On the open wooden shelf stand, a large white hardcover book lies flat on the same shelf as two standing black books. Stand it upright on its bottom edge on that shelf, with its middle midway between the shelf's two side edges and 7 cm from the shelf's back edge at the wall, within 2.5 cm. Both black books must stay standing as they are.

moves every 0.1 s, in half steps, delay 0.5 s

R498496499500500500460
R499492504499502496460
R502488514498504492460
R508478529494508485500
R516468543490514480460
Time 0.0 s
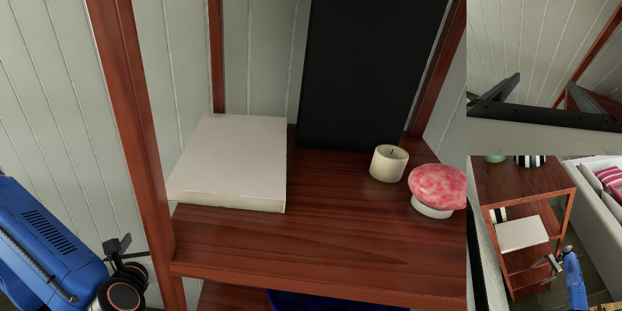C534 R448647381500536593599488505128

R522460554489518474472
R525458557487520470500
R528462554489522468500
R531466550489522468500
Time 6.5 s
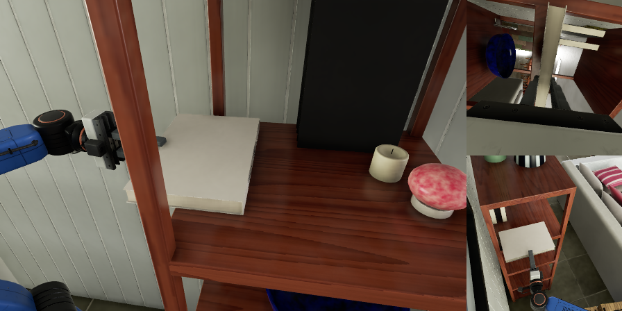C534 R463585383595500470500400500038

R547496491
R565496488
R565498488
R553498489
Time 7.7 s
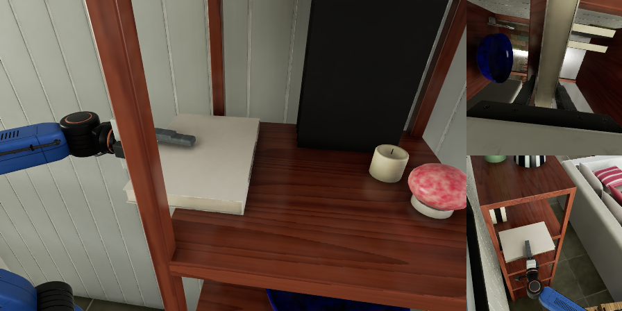C534 R479585381595500470500400500046

R495492497
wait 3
R497498497499500498460
R497498497499500498460
R498496499500500500460
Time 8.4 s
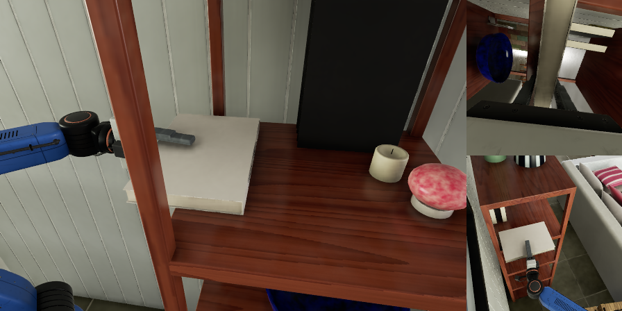C534 R479585381595500470500400500046

hold
R499496498500500500460
hold
R498484499502498499500
R498470499504498499500
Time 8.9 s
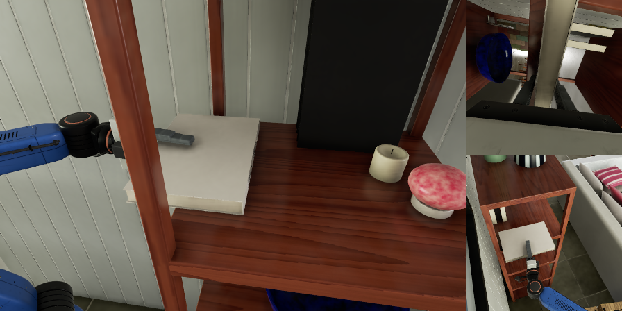C534 R479585381595499470500400501046

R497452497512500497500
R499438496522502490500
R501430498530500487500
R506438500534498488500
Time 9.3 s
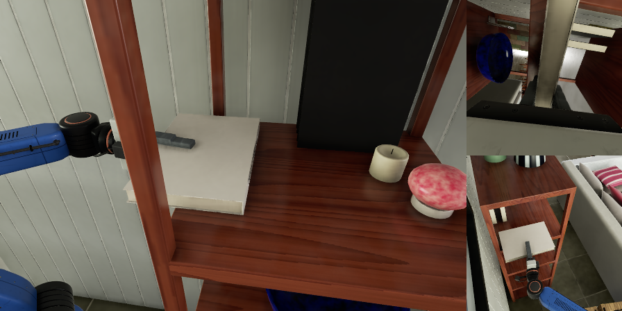C534 R479585381595500470500400500030

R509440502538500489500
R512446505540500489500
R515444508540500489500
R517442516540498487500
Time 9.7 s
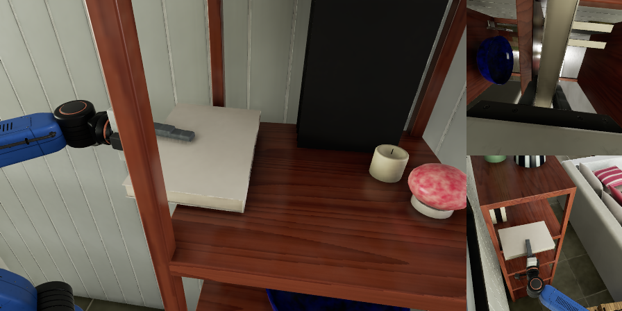C534 R479579381595503470501400492037

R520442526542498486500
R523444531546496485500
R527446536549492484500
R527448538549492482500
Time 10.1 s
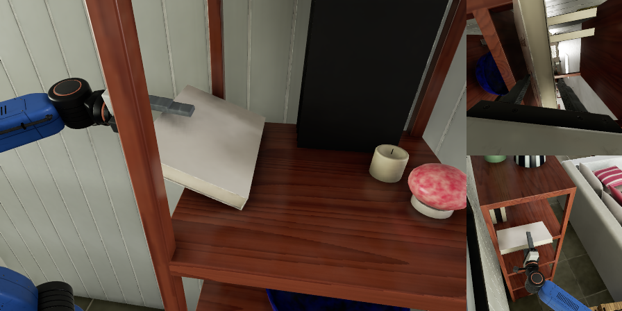C534 R481569381595507471497406467079

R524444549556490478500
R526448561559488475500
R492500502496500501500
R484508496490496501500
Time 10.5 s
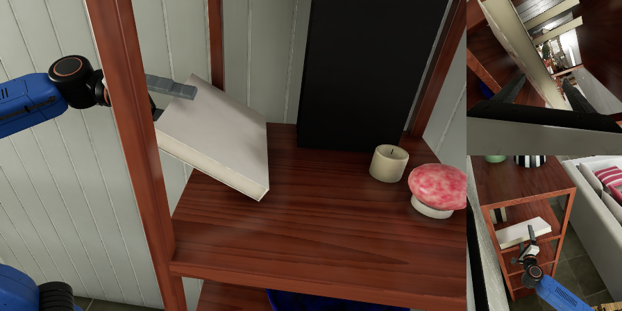C534 R485560382594511469492416446097

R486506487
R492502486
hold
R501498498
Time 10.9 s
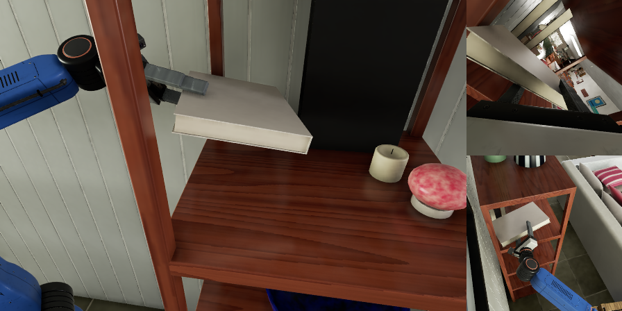C534 R490555382593515466488427433076

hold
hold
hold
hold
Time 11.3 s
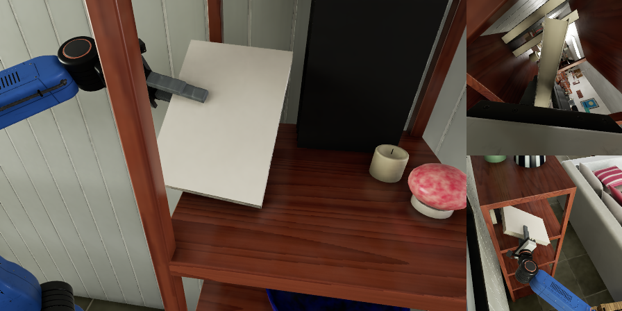C534 R488557382592515464490421439030

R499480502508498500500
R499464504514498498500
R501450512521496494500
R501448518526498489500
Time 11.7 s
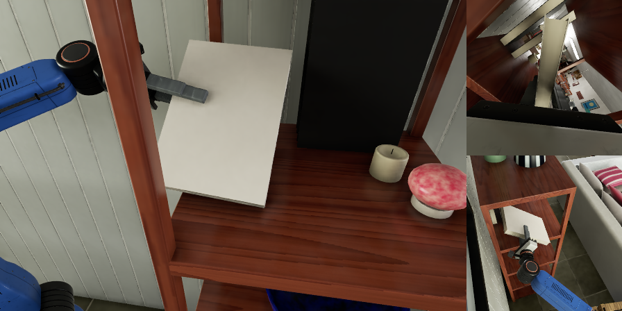C534 R488557382593513466488422438030

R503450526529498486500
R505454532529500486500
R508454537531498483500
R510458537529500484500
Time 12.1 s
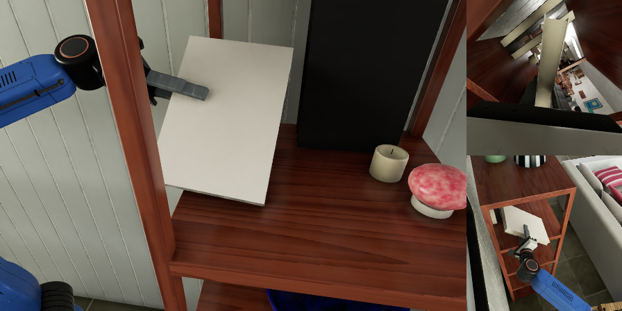C534 R488555382593517467490425435030

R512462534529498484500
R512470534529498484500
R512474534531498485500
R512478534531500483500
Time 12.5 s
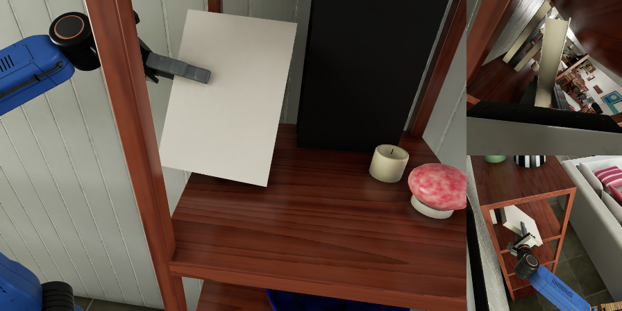C534 R490547388594520472488442420030

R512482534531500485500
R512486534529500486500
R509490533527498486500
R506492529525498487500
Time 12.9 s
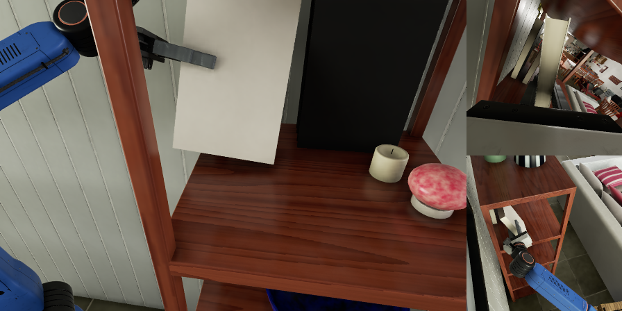C534 R493542395595520477486463408030

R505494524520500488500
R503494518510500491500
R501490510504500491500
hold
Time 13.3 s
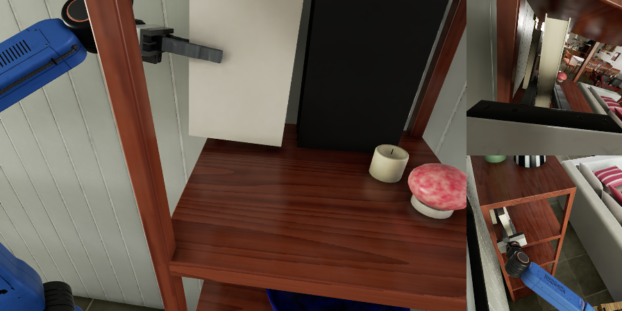C534 R496541403597518482484487402030

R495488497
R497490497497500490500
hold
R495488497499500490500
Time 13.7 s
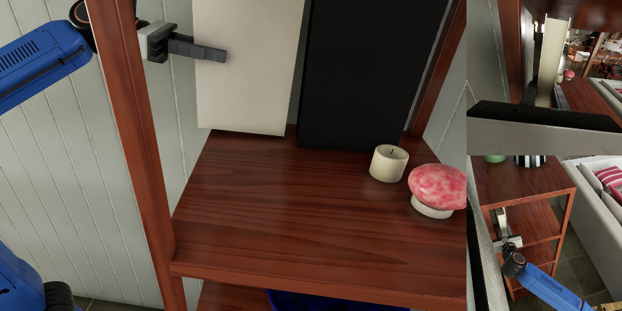C534 R498542409597517485484503401030

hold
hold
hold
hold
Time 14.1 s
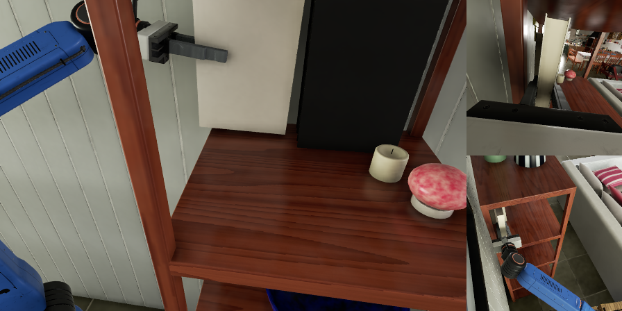C534 R498542409598516485484503401030

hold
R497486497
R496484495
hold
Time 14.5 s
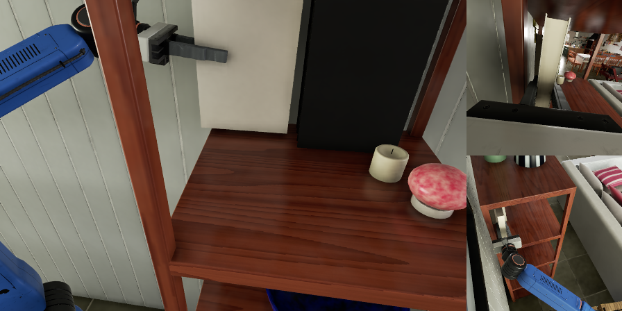C534 R498542409598514485485503401030

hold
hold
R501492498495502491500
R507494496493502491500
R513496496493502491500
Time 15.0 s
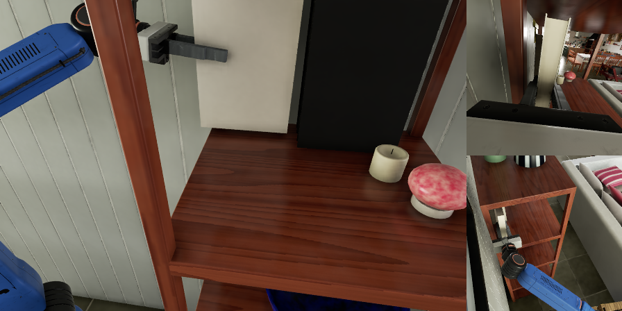C534 R498541409598514485485503401030

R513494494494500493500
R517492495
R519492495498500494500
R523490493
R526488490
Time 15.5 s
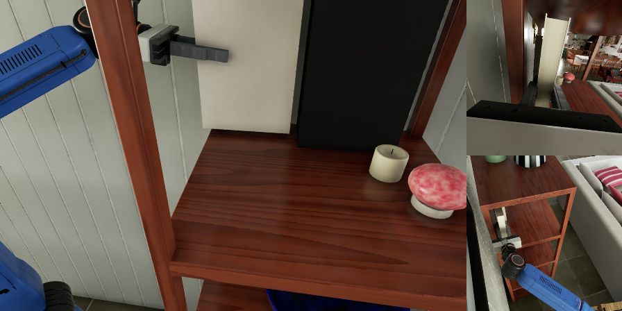C534 R499542409598512484484501401030

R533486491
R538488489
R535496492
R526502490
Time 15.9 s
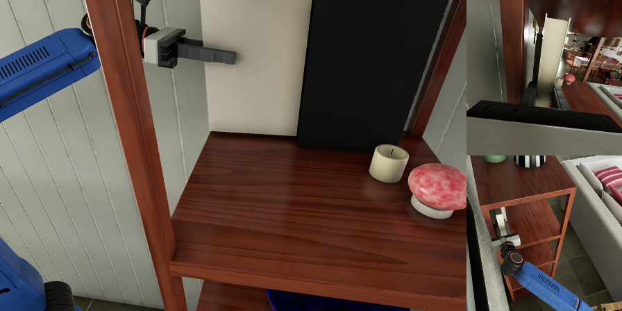C534 R503543408598512484484499401030

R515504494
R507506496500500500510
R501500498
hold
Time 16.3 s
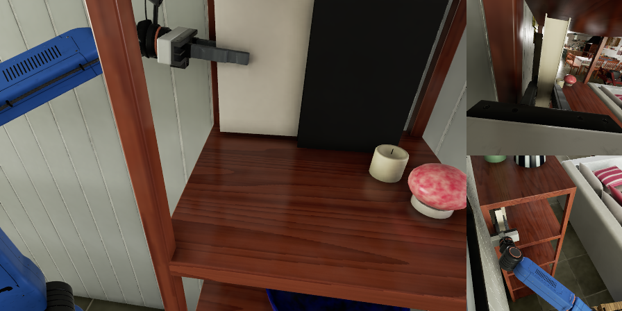C534 R510543407598513484484499401030

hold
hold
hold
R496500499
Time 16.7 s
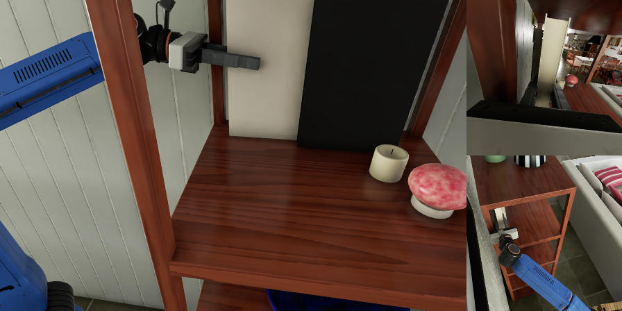C534 R515545406598513484484500401030

R488508501499500498500
R476520503499500496500
R462534505498500494500
R452546505500500492500
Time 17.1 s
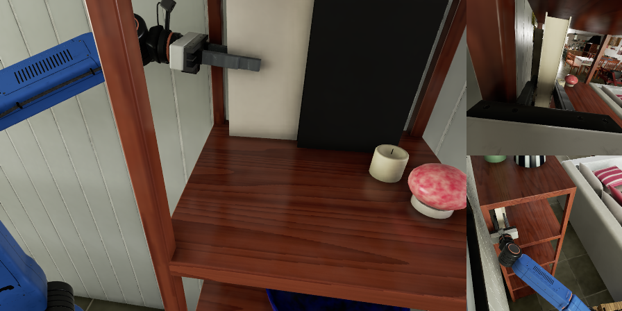C534 R515545406598512484484500401040

R448552506500500492500
R448552506500500492500
R448552506498500492500
R450550506498500492500
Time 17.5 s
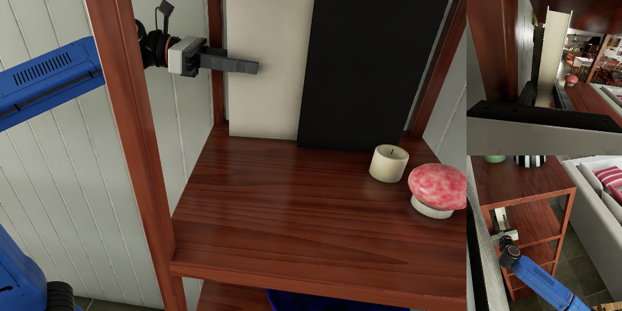C534 R513548406598511484484499401040

R459540503498500494500
R470528504499500496500
R484512501
hold
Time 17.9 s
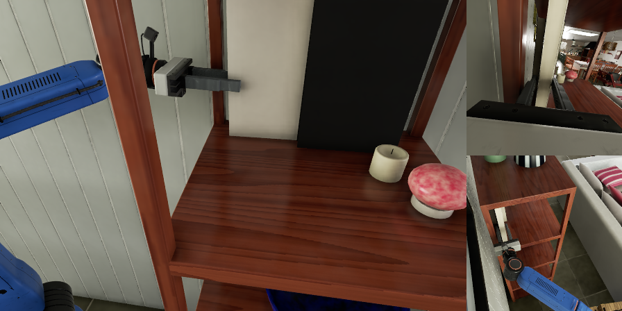C534 R504558408599505484484500401040

hold
R498496499
hold
hold
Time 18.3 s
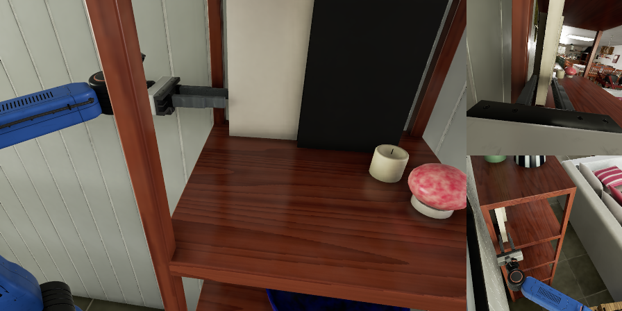C534 R496567409599500484484499401040

hold
R498500501
hold
hold
hold
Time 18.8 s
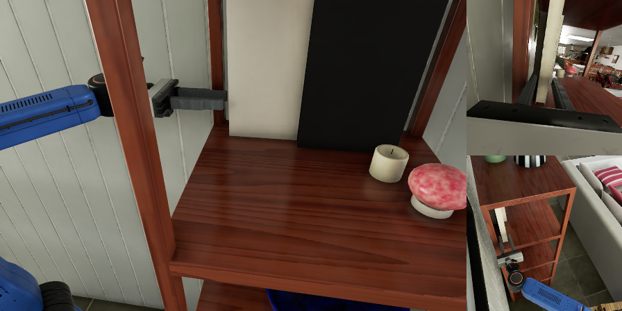C534 R495568409599500484484499401040

R495496489502500499508
R493496477
R495496466
R498496463
R502496470
R503496481
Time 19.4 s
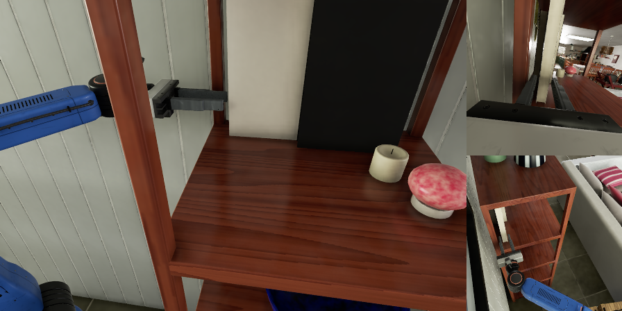C534 R495568410599500484484499401040

R507496490
R510496493
R515496496
R519496495
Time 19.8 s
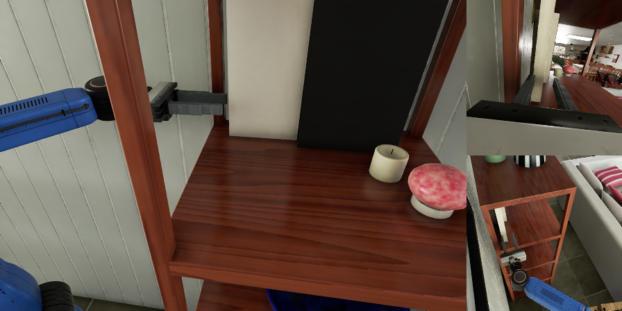C534 R495568404599500484484500401048

R523496493
R527496492
R527496492
R527496492
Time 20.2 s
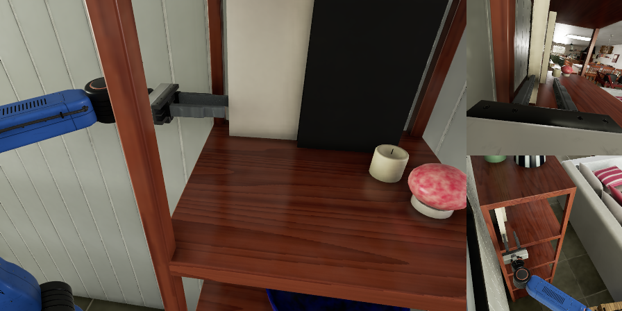C534 R497568402599500484484500401048

R527498492
R527496492
R527498492
R527498494
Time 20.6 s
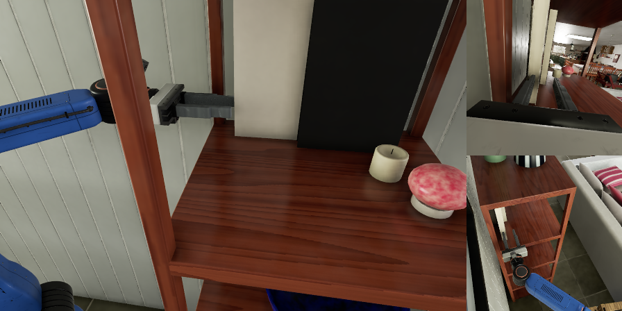C534 R501568401599500484484500401048

R527498494
R527498494
R527498492
R527498492
